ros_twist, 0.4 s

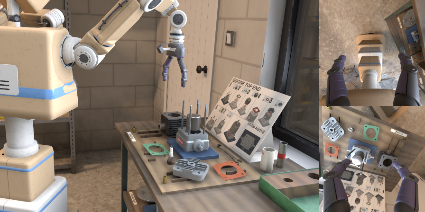R 203 -561 299, 0 1 -100, 71 70 1, 105, tips 0 -61 146, 0 60 147. L 282 -29 213, 0 0 -100, 0 -100 0, 126, tips 0 75 146, 0 -74 147. Base. Camera -1009 -732 529, 95 18 -27, 19 -98 4

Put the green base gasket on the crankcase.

right_twist: {linear: {x: 0.003, y: 0.219, z: -0.081}, angular: {x: 0.11, y: -0.06, z: 1.31}}
right_gripper: {position: 0.084}
right_thumb: {thumb_x: 0.000, thumb_y: 0.021, thumb_z: 0.001}
right_index: {index_x: 0.000, index_y: -0.021, index_z: 0.001}
left_twist: {linear: {x: 0.000, y: 0.000, z: 0.000}, angular: {x: 0.00, y: 0.00, z: 0.00}}
left_gripper: {position: 0.126}
left_thumb: {thumb_x: 0.000, thumb_y: 0.000, thumb_z: 0.000}
left_index: {index_x: 0.000, index_y: 0.000, index_z: 0.000}
cmd_vel: {linear: {x: 0.000, y: 0.000}, angular: {z: 0.000}}
